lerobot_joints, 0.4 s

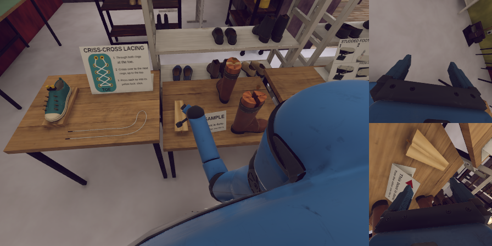R joints 16 7 95 -6 -63 57, 591 -381 202, 58 -26 -77, 80 39 47, 94. L joints 74 -3 120 0 -82 -142, 199 646 269, 15 56 -82, 90 27 35, 94. Torso joints 738. Base. Head -32 54. Camera 92 -38 954, 50 -31 -81, -52 -85 0
{"right_j1.pos": 15.7, "right_j2.pos": 6.6, "right_j3.pos": 95.3, "right_j4.pos": -6.0, "right_j5.pos": -62.9, "right_j6.pos": 56.7, "right_grip.pos": 100, "left_j1.pos": 74.4, "left_j2.pos": -2.8, "left_j3.pos": 120.2, "left_j4.pos": -0.2, "left_j5.pos": -82.3, "left_j6.pos": -142.3, "left_grip.pos": 100, "t1.pos": 738.1, "forward.pos": 0.0, "left.pos": 0.0, "turn_left.pos": 0.0, "pan.pos": -31.6, "tilt.pos": 54.4}

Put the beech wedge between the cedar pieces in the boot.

{"right_j1.pos": 9.6, "right_j2.pos": 8.8, "right_j3.pos": 83.8, "right_j4.pos": -12.7, "right_j5.pos": -55.2, "right_j6.pos": 38.2, "right_grip.pos": 100, "left_j1.pos": 74.4, "left_j2.pos": -2.8, "left_j3.pos": 120.2, "left_j4.pos": -0.2, "left_j5.pos": -82.3, "left_j6.pos": -142.3, "left_grip.pos": 100, "t1.pos": 738.1, "forward.pos": 0.1, "left.pos": -0.2, "turn_left.pos": 0.0, "pan.pos": -31.6, "tilt.pos": 54.4}
